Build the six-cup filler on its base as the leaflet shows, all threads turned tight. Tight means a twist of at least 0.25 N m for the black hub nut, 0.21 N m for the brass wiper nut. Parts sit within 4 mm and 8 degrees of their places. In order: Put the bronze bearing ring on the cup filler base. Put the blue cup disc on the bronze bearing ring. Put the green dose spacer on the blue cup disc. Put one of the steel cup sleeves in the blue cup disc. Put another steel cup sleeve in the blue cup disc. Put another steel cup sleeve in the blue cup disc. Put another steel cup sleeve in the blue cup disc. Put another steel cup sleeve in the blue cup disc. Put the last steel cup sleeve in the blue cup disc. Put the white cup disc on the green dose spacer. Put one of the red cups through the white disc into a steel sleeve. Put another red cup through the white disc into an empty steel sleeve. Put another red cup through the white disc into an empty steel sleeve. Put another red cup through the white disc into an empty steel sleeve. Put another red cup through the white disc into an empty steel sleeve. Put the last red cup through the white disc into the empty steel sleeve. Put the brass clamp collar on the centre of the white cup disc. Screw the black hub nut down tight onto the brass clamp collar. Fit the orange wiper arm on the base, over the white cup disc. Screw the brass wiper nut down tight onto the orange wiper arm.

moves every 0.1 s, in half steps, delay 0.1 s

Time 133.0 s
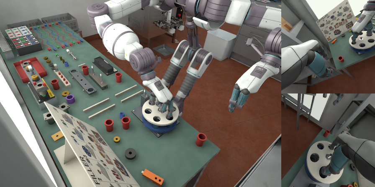C542 R527657397501600501563500422055t522507653i521608654m509556578e447594509 L594621373500600500572500569027t521475653i522409655m509446593e711580450

R491448498500498500500t500495500i500506500m500499507e494472501
R457452489500490500500t499497500i500505500m500498509e491484508
R423476482500484500500i500501500m500499510e490502512
R401496476500484500500m500500507e492516512
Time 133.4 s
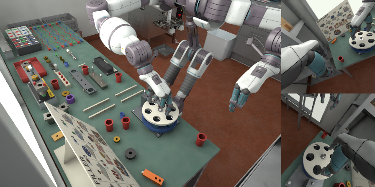C542 R521649395501600500567500426061t521503653i521614655m509554586e446589510 L595621374500600500572500569027t521475653i522410655m509446593e711580450

R398502473500482500500m500501505e499520504
R400506472500482500500m500500503e506520499
R407510475500484502500e510518492
R422512478498486502500e512512489
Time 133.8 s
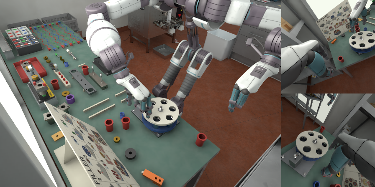C542 R499649390501600500576499435060t521503653i521613655m509554592e445594511 L594621373500600500572500569027t521475653i522409655m509446593e711580450

R439518484500488502500
R461518490500492502500m500500501
R483520496
R495514497
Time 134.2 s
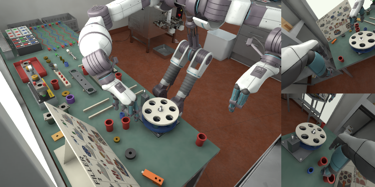C542 R488653387501600500581500441060t521503653i521613655m509554593e448597509 L594621373500600500572500569027t521475653i522409655m509446593e711580450

R500506498
R500504500
hold
hold
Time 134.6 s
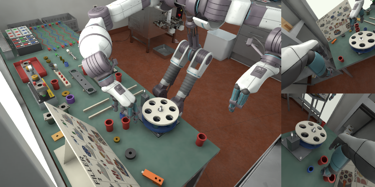C542 R488654387500600500581500441060t521503653i521613655m509554593e449598509 L594621373500600500572500569027t521475653i522409655m509446593e711580450

hold
R502504500t500504500i500496500
R502506500t500508500i500493500
R500510500t500511500i500490500
R500510500t500511500i500489500
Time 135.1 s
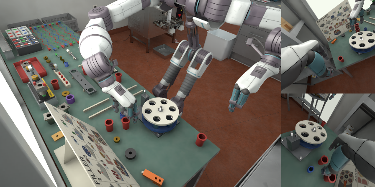C542 R488655387500600500581500441052t521508653i521608655m509554593e449598509 L594621373500600500572500569027t521475653i522409655m509446593e711580450

R500510500t500511500i500489500
R500508498t500501500i500498500
R500508498t501507500i501492500m500500498
R502508500t500499500i500498500m499500500
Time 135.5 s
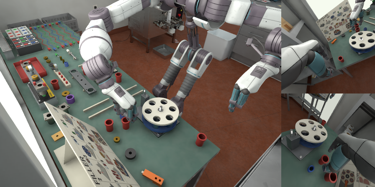C542 R488657386500600500581500441038t521517653i521598655m509554593e449599509 L594621373500600500572500569027t521475653i522409655m509446593e711580450

R500508500t500504500i500496500
R500510500t500503500i500496500
R500510498t501511499i502489499m500500497
R500510498t500501500i500501500m500501500
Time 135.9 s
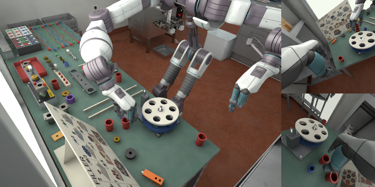C542 R488659386500600500581500441031t521521653i522592655m508554593e450601508 L594621373500600500572500569027t521475653i522409655m509446593e711580450

R500514500t500499500i499503500
R500518500
R500516500e498500502
R500512500e498500500
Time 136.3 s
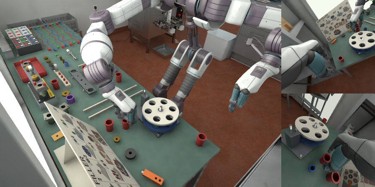C542 R488663386500600500581500441031t521522653i522593655m508555593e450602508 L594621373500600500572500569027t521475653i522410655m509446593e711580450

hold
hold
hold
hold
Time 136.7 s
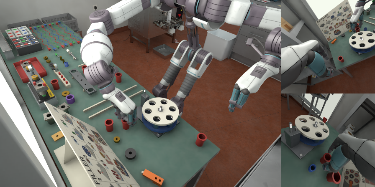C542 R488664386500600500581500441031t521522653i522593655m508555593e450602508 L594621373500600500572500569027t521475653i522409655m509446593e711580450

Rt500502500i500498500
Rt500505500i501495500
hold
Rt500505500i501495500
Rt500504500i500496500
Ri500496500
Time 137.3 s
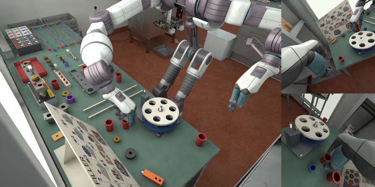C542 R488664386500600500581500441024t522527653i523589655m508555593e450602508 L594621373500600500572500569027t521475653i522410655m509446593e711580450

Rt500504500i500496500
Rt500502500i500497500
Rt500508498i501492498m500499497
Rt501514497i502486497m500499496
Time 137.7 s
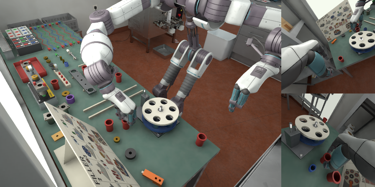C542 R488664386500600500581500441021t522529653i523586655m508555593e450602508 L594621373500600500572500569027t521475653i522409655m509446593e711580450

R500496500t501515496i502485496
R500474500t501516496i502484496m501500496
R504446501m501500496
R511422506m500500496e488458502
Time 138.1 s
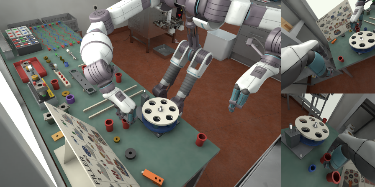C542 R488662386500600500581500441018t522531653i523585654m508554588e450601508 L594621373500600500573500569027t521475653i522409655m509446593e711580450

R522414510m500500496e486450503
R540418514e487454505
R559434520m500500496e489464504
R572452523e491472506
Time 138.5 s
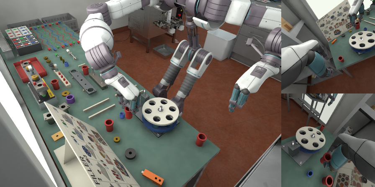C542 R493644388500600500581500441018t522531653i523585654m509554583e447592509 L594621374500600500572500569027t521475653i522409655m509446593e711580450

R577472527e495482503
R571488524m500501498e498494502
R556502521
R533510511
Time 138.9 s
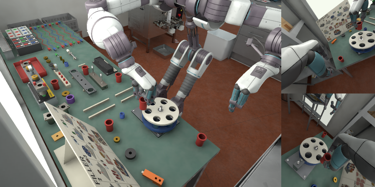C542 R509637393499600500581500441018t522531653i523585654m509554580e446587510 L594621373500600500573500569027t521475653i522409655m509446593e711580450

R513516503
R502514500
R500510500
hold
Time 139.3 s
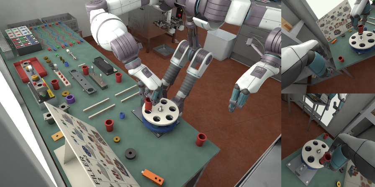C542 R513640395500600500581500441019t522531653i523585654m509555579e446589510 L594621373500600500573500569027t521475653i522409655m509446593e711580450

hold
hold
R496504501494500493500
R494508501489500486500
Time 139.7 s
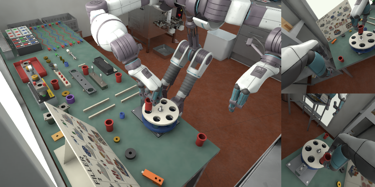C542 R513640395501600500581499441019t522531653i523585654m509555579e446590510 L594621373500600500572500569027t521475653i522410655m509446593e711580450

R491512504488500484500e484540530
R491512504488500484500e485536528
R495514503491500488500e491536524
R497516503494500491500e496530517
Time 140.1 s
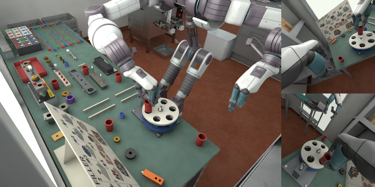C542 R512643395512599491580485442019t522531653i523585654m509555579e443597516 L594621374500600500573500569027t521475653i522410655m509446593e711580450

R497510503500500498500e498512509
R497504503503500503500e499492496
R505500497511500514500
R512502491517500523500
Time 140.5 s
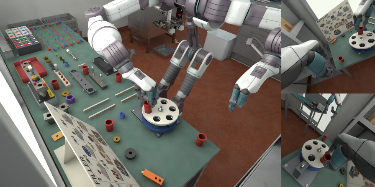C542 R511645396512599492580485442019t522531653i523585654m509555579e442600517 L594621373500600500572500569027t521475653i522409655m509446593e711580450

R514504491512500518500
R509506494506500509500
hold
R498500500500500502500
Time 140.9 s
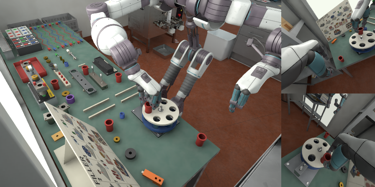C542 R513646394501600500581499441019t522531653i523585654m509555579e446593510 L595622373500600500572500569027t521475653i522409655m509446593e711580450

hold
hold
hold
hold
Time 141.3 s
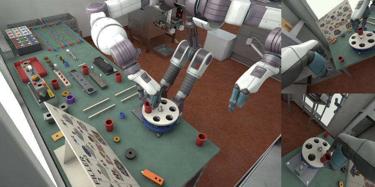C542 R513646394501600500581499441019t522531653i523585654m509555579e446592510 L594621373500600500572500569027t521475653i522409655m509446593e711580450

R500516500
R498532500
R500534500
R500524500
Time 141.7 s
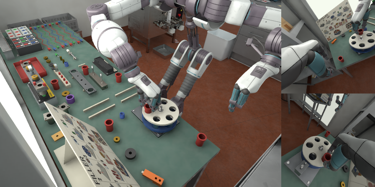C542 R513650395501600500581499441019t522531653i523585654m509555579e446595510 L594621374500600500572500569027t521475653i522410655m509446593e711580450

R500516500
R500510500
R500504500
hold
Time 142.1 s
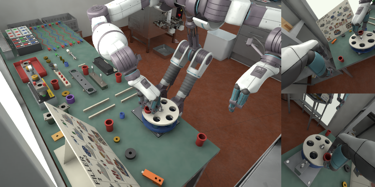C542 R513653395501600500581499441019t522531653i523585654m509555579e447597510 L594621374500600500572500569027t521475653i522410655m509446593e711580450

hold
Rt500511498i502488497m500501500 L478518494500502500500t500501500i500499500
R500500500t500504499i501496499m500501500 L456538487500504500500t500503500i500497500
Rt500499500i500501500m500499500 L441560482500504500500e470496447
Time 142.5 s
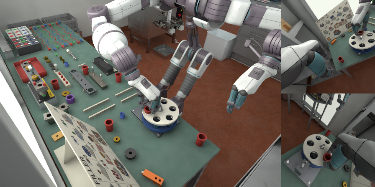C542 R513653395501600499581499441019t522530653i523585654m509556579e447597510 L591624373500600500573500568027t521475653i522409655m509445593e710580449

Rm500499500e500494500 L437576481500506500500e465498442
L435584481500506500500e462496438
R500492500t500499500i500501500 L439580482498506500500e461494441
R497478505500506500500t500497500i499503500 L450576488498506500500e463500451
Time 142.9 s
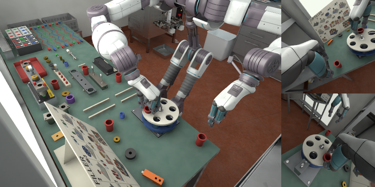C542 R513653394501600500581499441021t522529653i522586655m509555579e447596510 L578640369500600501576499565031t521477653i522407655m509445593e703578436

R490452508500514500500t500496500i499504500e481466514 L463562489
R476452523500528500500t500498500m500500501e467454536 L479544496500502500500
R463458537500540500500t500499500m500499507e454448555 L492526500
R457476546500546500500t500499500m500498509 L498518502
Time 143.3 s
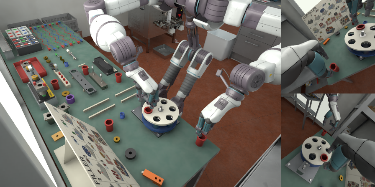C542 R509644398500600499571499429026t522526653i522590655m509555580e442590514 L571652367501600501578499563031t521477653i522407655m509445593e696577427

R454474544500548500500m500499509 L498506500
R456476542500548498500i500501500m500501507 L500504500
R456480542500548498500
R454480543500546500500e471462555
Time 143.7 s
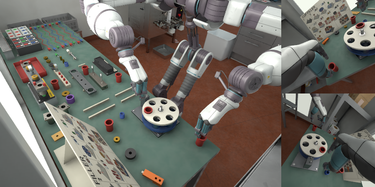C542 R500639407501600499541499409027t521525653i522591655m509554591e433581528 L571654367500600500578499563031t521477653i522407655m509445593e695577426

R454478544502546502500m500500502
R454478544502548500500
R456480544500548500500 L500500500
R454480543500548500500
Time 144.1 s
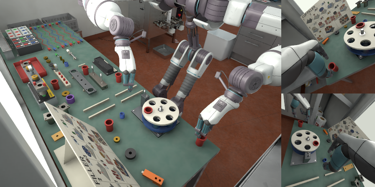C542 R490635417501600499507499400027t521525653i522592655m509554593e427574540 L571654367500600500578500563031t521477653i522407655m509445593e695577426

R454480543502548502500e487476535
R454480544502548502500e490474531
R456478544502548502500e492478528
R454480544502548502500e493482524 Le502506502
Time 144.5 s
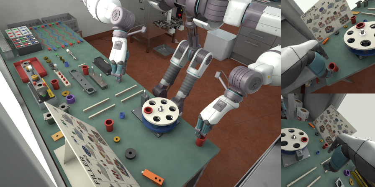C542 R480630427500600499471499404027t521525653i522592655m509554593e424570548 L571654367500600500578500563031t521477653i522407655m509445593e695577426

R454480543502548502500e494478522
R454482543502548500500e496482519
R454478543502548500500e497480517
R456484544504546501500e497484513
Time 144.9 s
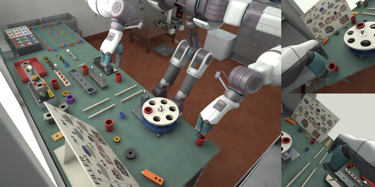C542 R470625436501600498439499421027t521525653i522592655m509554593e422567554 L571654367500600500578500563031t521477653i522407655m509445593e695578426

R454482544502546502500e499482513
R454484544502548502500
R454484544504548501500
R458494542504544499500
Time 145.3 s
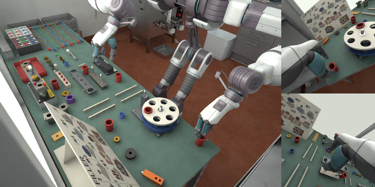C542 R460622446500600498415499447027t521525653i522592655m509554593e421564559 L571654367500600500578500563031t521477653i522407655m509445593e696578426

R462500535502538500500e501496504
R478504521504524501500
hold
hold
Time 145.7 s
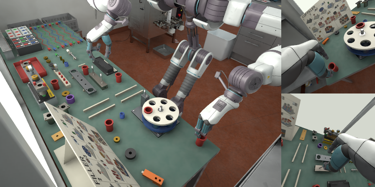C542 R453621453500600499405500468027t521525653i522592655m509554593e421563561 L571654367500600500578500563031t521477653i522407655m509445593e695578426

hold
R500500500500500500500 L499524496
L499544494
L499542496
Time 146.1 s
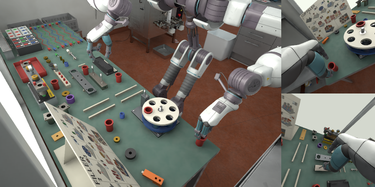C542 R453621453500600500405500468027t521525653i522592655m509554593e421563560 L571657366501600500577499563031t521477653i522407655m509445593e695578426

L500528498
L500518500
L500512500
hold
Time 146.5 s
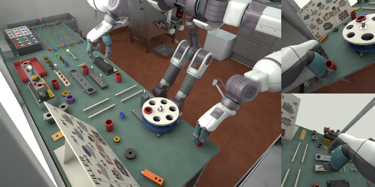C542 R453621452500600500405500468027t521525653i522592655m509554593e421563560 L571663366501600500578499563031t521477653i522407655m509445593e694577424

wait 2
Lt500496500i500504500
Lt500494500i500506500
Li500506500
Lt500496500i501506500
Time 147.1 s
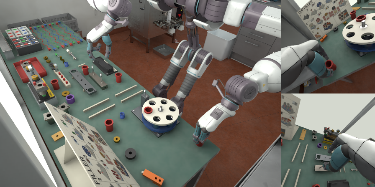C542 R453621452500600500405500468027t521525653i522592655m509554593e421563560 L571663366500600500578500563026t521474653i522410655m509445593e693577424

Lt500497500i501506500
Lt500497500i501506500
Li500504499
Lt501491498i501509497m500500497
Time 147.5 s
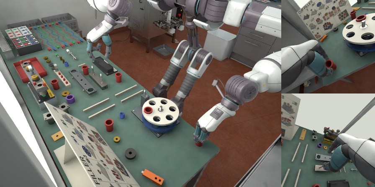C542 R453621452500600500405500468027t521525653i522592655m509554593e421563560 L570663366500600500578500563021t521471653i523415655m509445593e693577424

Lt501485497i502514496m500501496
Lt501483496i502515496
L498484500i502515496m500500496
L495454503m500500496e508506509
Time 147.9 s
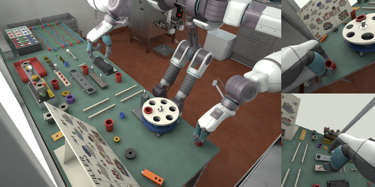C542 R453621452500600500405500468027t521525653i522592655m509554593e421563560 L571663366500600500578500563018t521470653i523417654m509446590e693577424

R500500500 L483426508i502516496m500500496
L464412514t502484496m500500496
L441418523
L422434529500500500500m500500496
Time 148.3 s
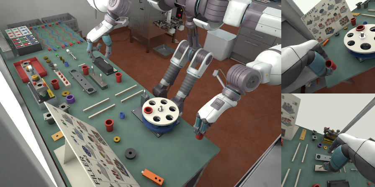C542 R453621452500600500405500468027t521525653i522592655m509554593e421563560 L567649368500600500578500563018t521470653i523417654m509446585e694578424

L409454534
L401470535m500500497
L400482540
L398488540m500499498
